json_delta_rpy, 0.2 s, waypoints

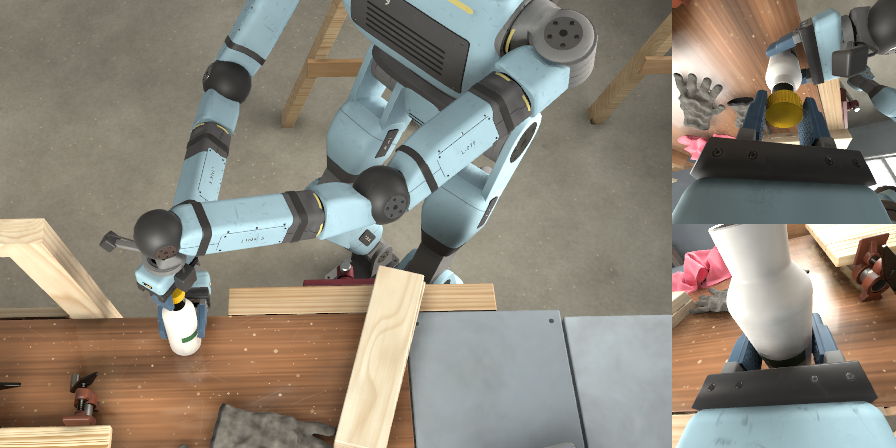R 808 72 62, 70 70 -12, 71 -70 0, 56. L 806 68 197, 0 0 -100, -98 -20 0, 40. Camera 1209 769 1590, -42 -36 -84, -68 73 3

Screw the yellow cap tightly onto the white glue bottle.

{"right": {"position": {"x": 0.0, "y": 0.1, "z": 0.0}, "rotation": {"roll": 0.0, "pitch": 0.1, "yaw": 0.0}, "grip": 0.49}, "left": {"position": {"x": 0.1, "y": 0.5, "z": -7.0}, "rotation": {"roll": 0.0, "pitch": 0.2, "yaw": -0.1}, "grip": 0.01}}
